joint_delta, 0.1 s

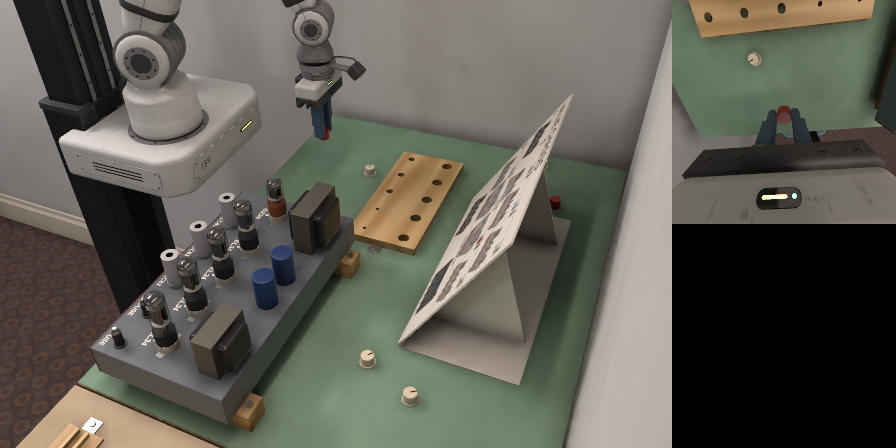R joints -21 15 142 1 22 20, 359 114 129, 1 1 -100, -1 -100 -1, 20. Torso joints 534. Base. Camera 902 -896 795, -36 69 -62, 90 42 -6

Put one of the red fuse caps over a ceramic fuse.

R594450519489533416494
